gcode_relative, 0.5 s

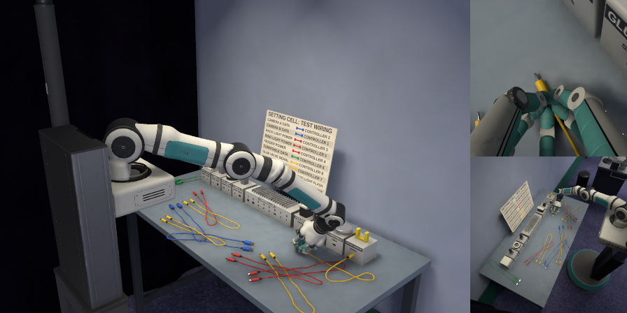R 664 -181 837, 2 62 -79, -2 -79 -62, 6, tips 0 -10 146, 11 -4 147, 8 8 145, -8 8 145, -11 -4 147. Base. Camera -474 -1174 1748, 60 73 -34, 77 -63 0

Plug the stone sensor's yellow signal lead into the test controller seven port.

G91 G1 X0.2 Y-0.2 Z25.0 A0.0 B0.0 C0.0 S0.0
